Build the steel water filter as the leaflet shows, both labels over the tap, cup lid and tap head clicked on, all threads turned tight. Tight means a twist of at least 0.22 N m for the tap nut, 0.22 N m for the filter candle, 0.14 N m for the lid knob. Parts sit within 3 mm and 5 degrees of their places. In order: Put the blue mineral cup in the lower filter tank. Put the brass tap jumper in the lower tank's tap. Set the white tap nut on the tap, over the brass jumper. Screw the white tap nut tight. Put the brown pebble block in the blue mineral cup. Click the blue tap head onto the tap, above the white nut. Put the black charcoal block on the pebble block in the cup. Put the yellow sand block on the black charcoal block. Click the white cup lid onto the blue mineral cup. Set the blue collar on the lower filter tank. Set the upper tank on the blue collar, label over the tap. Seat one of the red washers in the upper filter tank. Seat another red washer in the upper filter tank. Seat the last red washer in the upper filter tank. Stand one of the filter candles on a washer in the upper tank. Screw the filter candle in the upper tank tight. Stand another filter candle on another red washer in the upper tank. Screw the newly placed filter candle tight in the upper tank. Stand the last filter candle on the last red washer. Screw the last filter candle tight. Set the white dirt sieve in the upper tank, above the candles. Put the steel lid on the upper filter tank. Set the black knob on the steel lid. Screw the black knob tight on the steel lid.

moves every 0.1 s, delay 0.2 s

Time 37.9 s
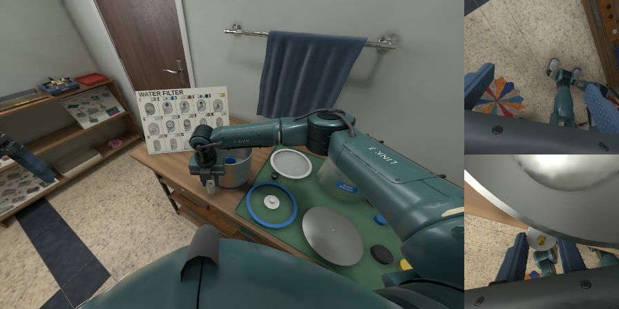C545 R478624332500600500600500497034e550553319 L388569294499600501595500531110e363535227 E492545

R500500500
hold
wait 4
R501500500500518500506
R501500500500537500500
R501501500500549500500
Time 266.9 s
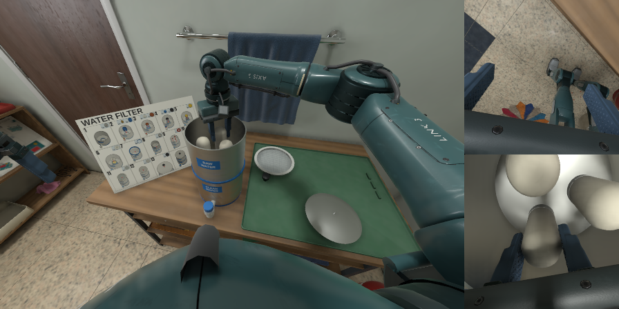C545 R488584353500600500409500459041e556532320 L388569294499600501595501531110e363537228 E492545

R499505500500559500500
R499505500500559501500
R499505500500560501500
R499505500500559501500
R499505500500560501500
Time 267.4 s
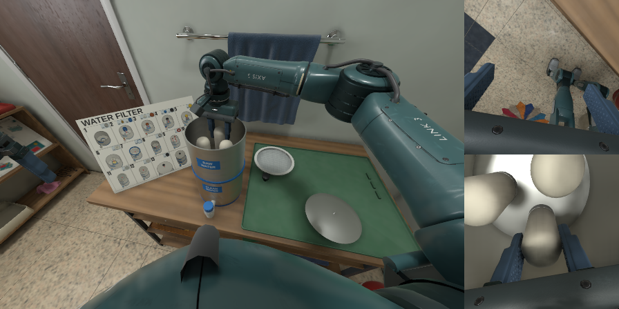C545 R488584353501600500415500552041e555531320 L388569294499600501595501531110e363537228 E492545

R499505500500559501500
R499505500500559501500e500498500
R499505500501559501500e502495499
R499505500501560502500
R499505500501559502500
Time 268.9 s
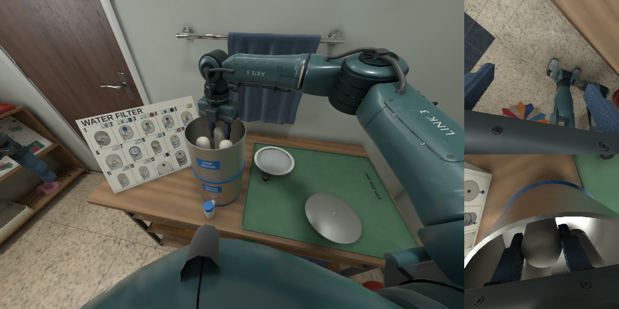C545 R488585353501600500580499440041e554526319 L388569294499600501595501531110e363537228 E492545

R498505500501521501500
hold
hold
R498505500501501501500
R498505500501504501500
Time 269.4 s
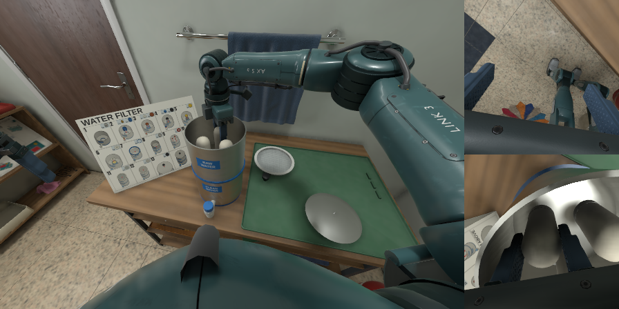C545 R488585353501600499542499409041e554524319 L388569294499600501595501531110e363536228 E492545

R498505500501507501500
R498505500501506501500
hold
hold
R500500500500500500500
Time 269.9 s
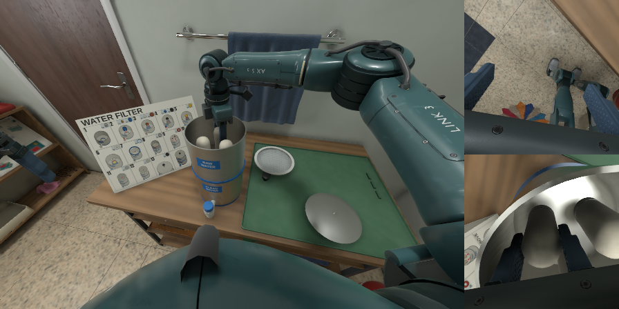C545 R488585353501600499536499407041e554524319 L388569294499600501595501531110e363536228 E492545

hold
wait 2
R499500500500500500510
R499500500500500500509
hold
hold
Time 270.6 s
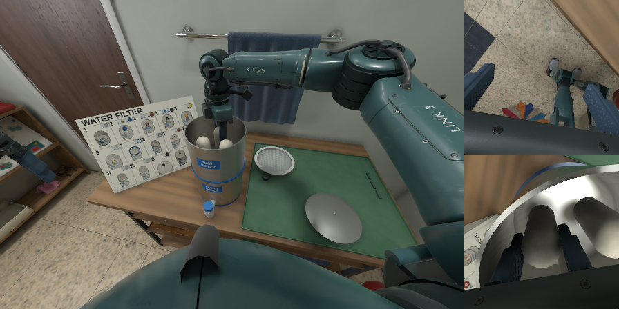C545 R488585353501600499536499407050e554524318 L388569294499600501595501531110e363536228 E492545

hold
R500491500501501501500
R499479500
R499464500
R500454500
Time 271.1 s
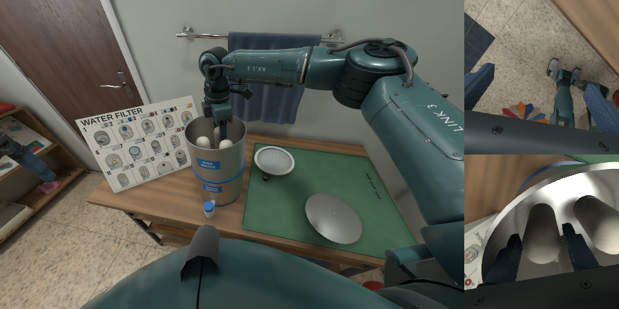C545 R488580353500600500536500407050e555522318 L388569294499600501595501531110e363536228 E492545

R506457500500498500500
R516469502500496500481
R534485506500492500500
R550497509500489500500
R556513509500490500500
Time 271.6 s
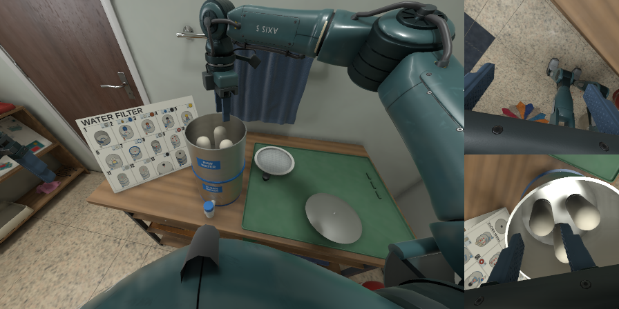C545 R498562354500600501544501410033e560514315 L388569294499600501595501531110e363536228 E492545

R553528507500493500500
R547541505499497499500
R542548504499501499500
R539552504500503499500
R537551503501504500500
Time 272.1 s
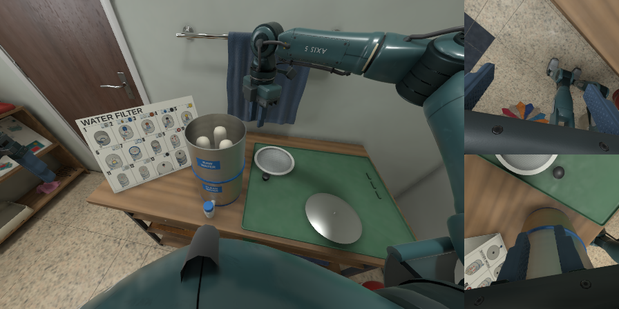C545 R521578357500600500550500414031e582523313 L388569294499600501595501531110e363536228 E492545

R537552502500504500500
R537552503500504500500
R538553503500504500500e519520491
R538553503500504499500e516518491
R536552503500504499500
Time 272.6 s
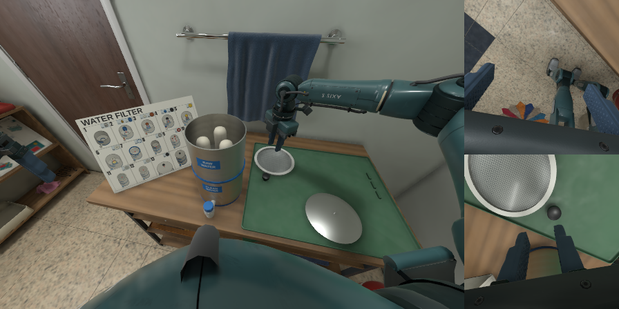C545 R541606359500600500544500410031e595535308 L388569294499600501595501531110e363536228 E492545

R534551502500503500500
R527544502501502500500
R519533501501502500500
R509518501
R503506500
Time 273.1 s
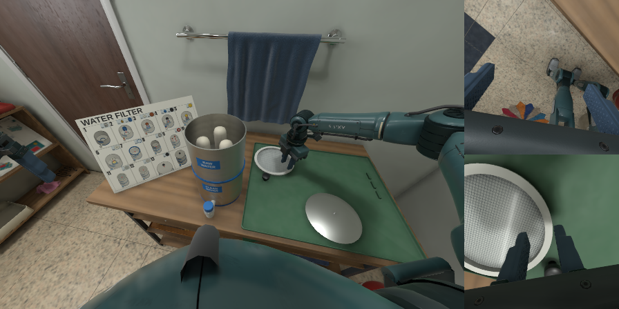C545 R557632360500600500539500408031e599545305 L388569294499600501595501531110e363536228 E492545

R500500500
R500500500
hold
R498502497
R495503493
R496506493
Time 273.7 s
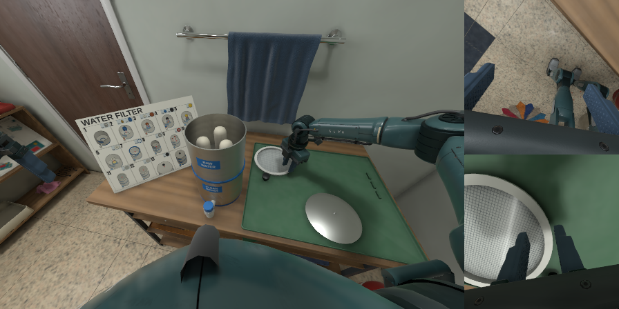C545 R557632360500600500539500408031e599546305 L388569294499600501595501531110e363536228 E492545

R499509497
R500511499
R500511500
R500509501
R500507500500500500469
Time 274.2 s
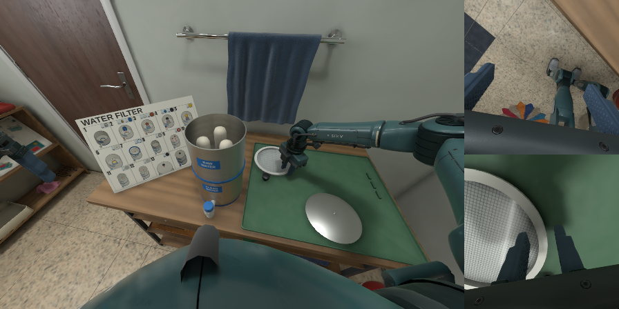C545 R556636358500600500539500408031e599548305 L388569294499600501595501531110e363536228 E492545

R500505500
hold
hold
hold
hold
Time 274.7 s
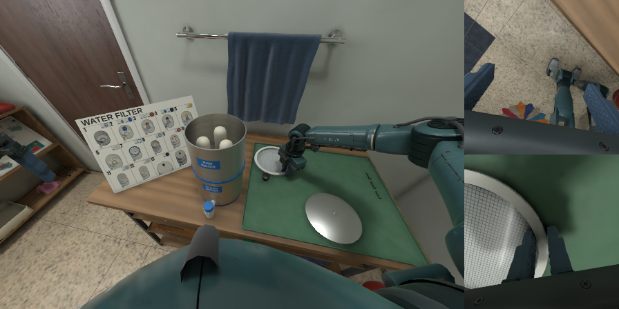C545 R556639358500600500539500408011e598549306 L388569294499600501595501531110e363536228 E492545

hold
hold
R499486500500502500500
R497470499500504500500
R491453496500509500500
R485443492500513500500e508471497
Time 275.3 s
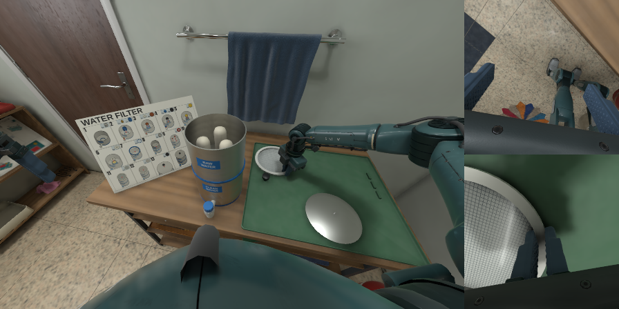C545 R556635358500600500537500407011e600547305 L388569294499600501595501531110e363536228 E492545

R480439489500514501500
R477440486500514501500
R476441485499515500500
R475439486499515500500
R474439486500514501500
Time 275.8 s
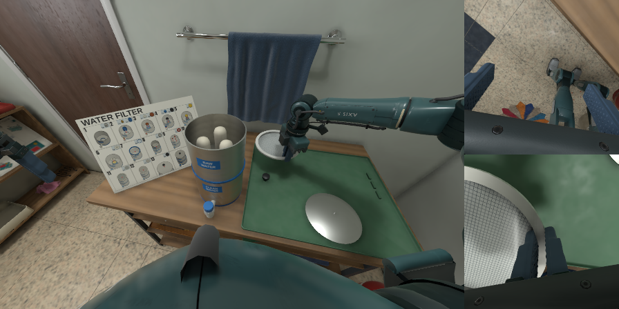C545 R546602352500600501511501401011e602533303 L388569294499600501595501531110e363536228 E492545

R475441485500513501500e491473501
R474441484499511500500e487470502
R473443483499507500500
R467451482500496500500
R463463480500483500500
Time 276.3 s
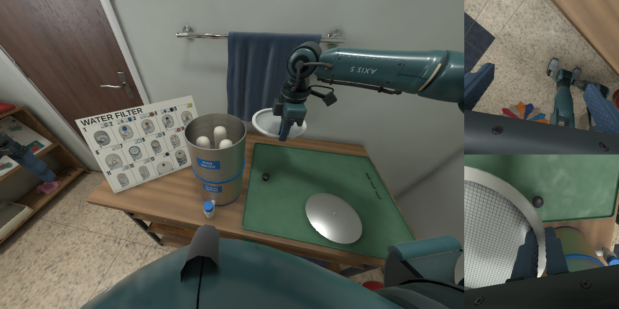C545 R534574345500600500491500400011e596519304 L388569294499600501595501531110e363536228 E492545

R460479479500470500500
R459491478500461500500
R459500478500457500500
R461505480500459500500
R468508483501467501500
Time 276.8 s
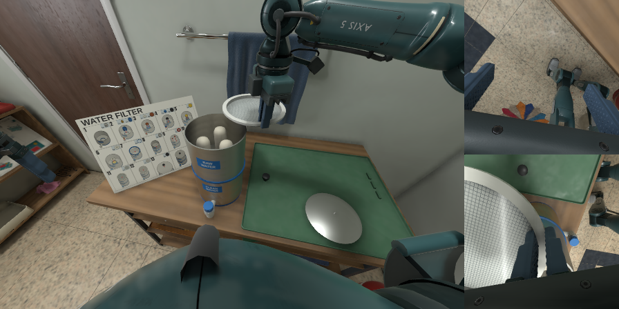C545 R512560332501600500544500410011e583513309 L388569294499600501595501531110e363536228 E492545

R477508488501476501500
R489505494500487500500
R496502498500496500500
R500500500
hold
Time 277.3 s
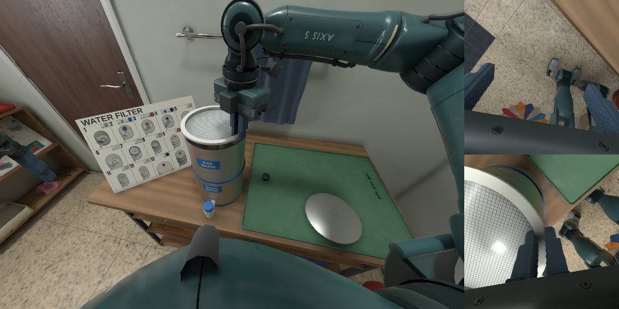C545 R502563327500600500574500433011e575515313 L388569294499600501595501531110e363536228 E492545

hold
hold
R500501501
R500503502
R500504502
R500505501
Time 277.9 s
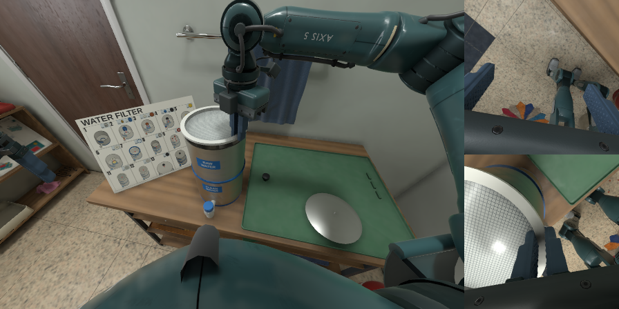C545 R502564327500600500574500433011e576515313 L388569294499600501595501531110e363536228 E492545

R500505500
R500505500
R500504500
R500504500
R500505500
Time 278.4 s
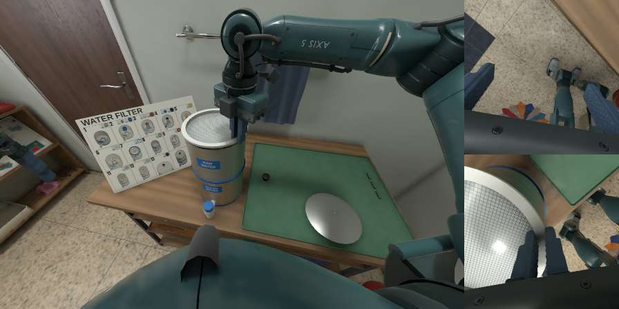C545 R502567328500600500574500433011e576516313 L388569294499600501595501531110e363536228 E492545

R500505500
R500504500
hold
hold
hold
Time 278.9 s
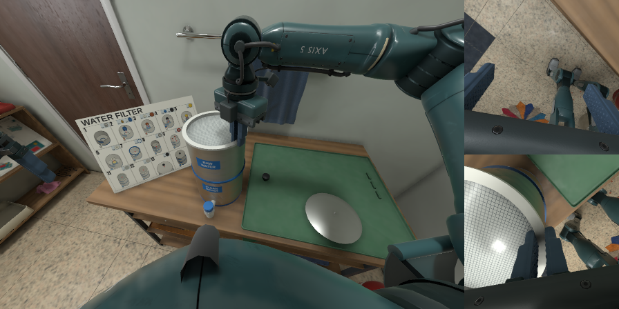C545 R502569328500600501574500433011e576517313 L388569294499600501595501531110e363536228 E492545

R500501500500500500515
hold
hold
hold
hold
hold
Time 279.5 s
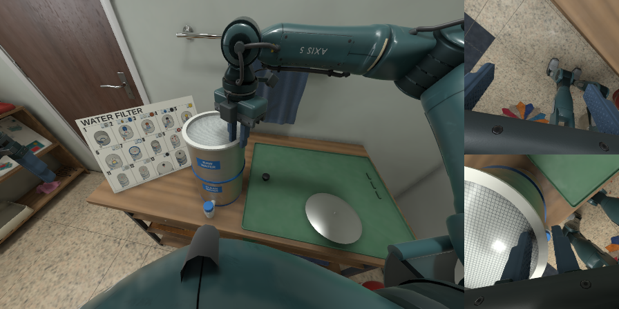C545 R502569327500600501574500433026e576517313 L388569294499600501595501531110e363536228 E492545

R500495500
R501485500
R509481498
R522485496
R537498494499501500500e535500486
R549514493
R555528493500501500500
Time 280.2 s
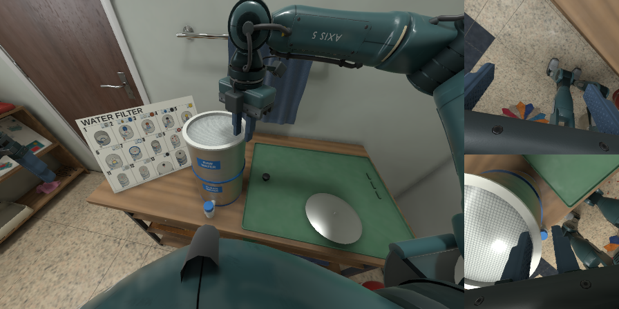C545 R511563326500600500573500432026e584515310 L388569294499600501595501531110e363536228 E492545

R554537495
R551540496
R551542496
R551543496
R550543496500499499500
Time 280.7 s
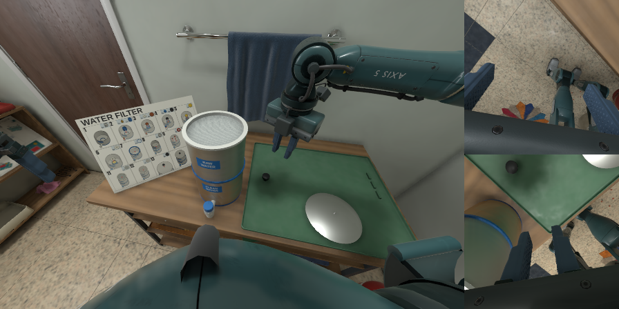C545 R536579323500600500573501432026e610528295 L388569294499600501595501531110e363536228 E492545

R551544496
R551542496
R550542494
R550543491
R548544486500500499500
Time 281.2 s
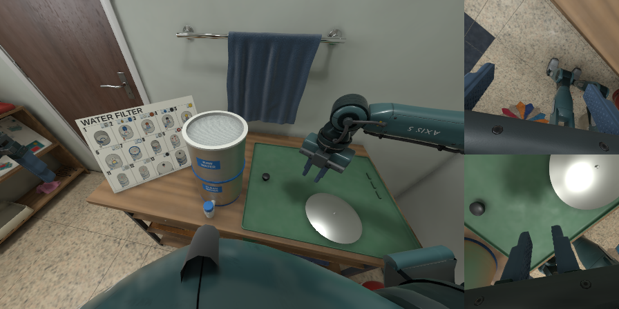C545 R563602321500600500574500432026e625539275 L388569294499600501595501531110e363536228 E492545

R543543479
R534539477
R523531479
R512520486500499500500
R504508494
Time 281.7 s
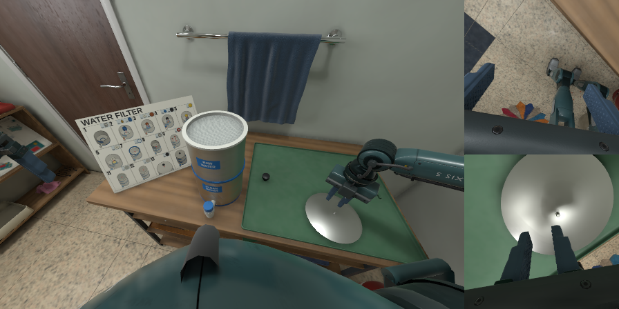C545 R584624312500600500574500432026e630542258 L388569294499600501595501531110e363536228 E492545

R501502499
hold
hold
R501504501
R501508502
R501511502
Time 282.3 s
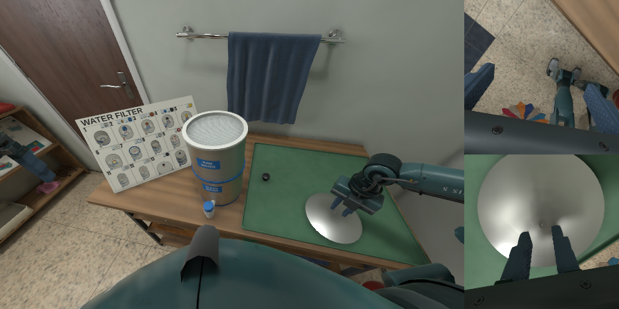C545 R587628310500600500574500433026e630542257 L388569294499600501595501531110e363536228 E492545

R500512501
R500511500
R501509500500500499474
R500505500
R500502500
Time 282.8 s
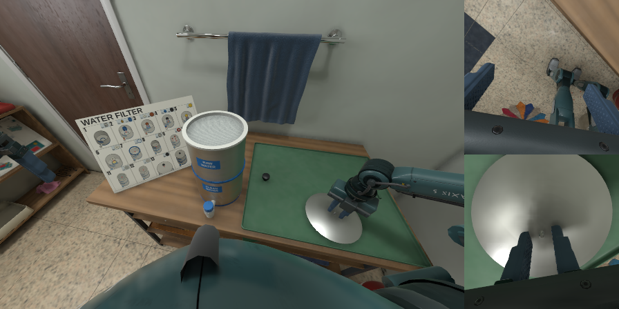C545 R587634310500600500574500433021e630543260 L388569294499600501595501531110e363536228 E492545

hold
R500500500
hold
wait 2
R500488501
R498475504
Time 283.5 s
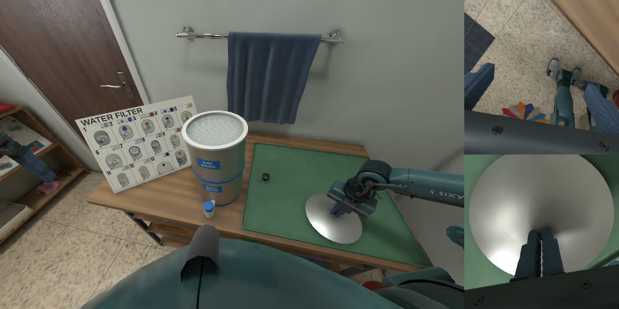C545 R587635310500600500574500433005e630543260 L388569294499600501595501531110e363536228 E492545

R490461512
R482452520500501501500
R473447521
R466447517e493491526 Le500501500
R462448513e489489531
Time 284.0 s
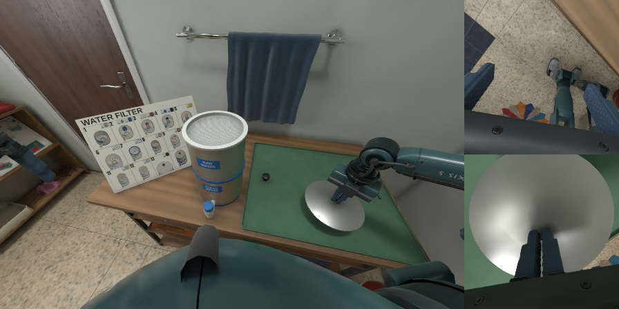C545 R580614317500600500574500432005e629541262 L388569294499600501595501531110e363536228 E492545

R462450512e488485531
R461450511
R461449510
R461450510
R461450510
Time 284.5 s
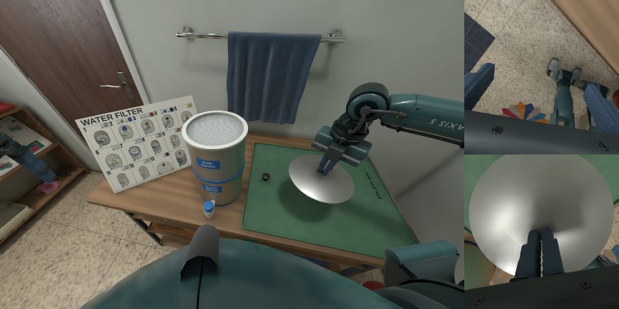C545 R560587323501600500574499432005e622533280 L388569294499600501595501531110e363537228 E492545

R460450510
R459451510
R456455512e463471529
R452462513
R445475514
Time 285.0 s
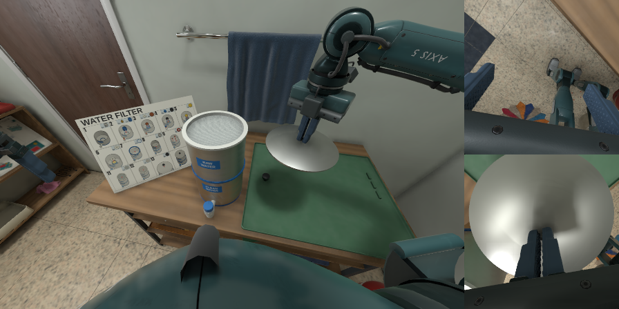C545 R539561329501600500574499432005e605520297 L388569294499600501595501531110e363537228 E492545

R440487515500500501500
R439495517
R439498517
R439501516
R441504516
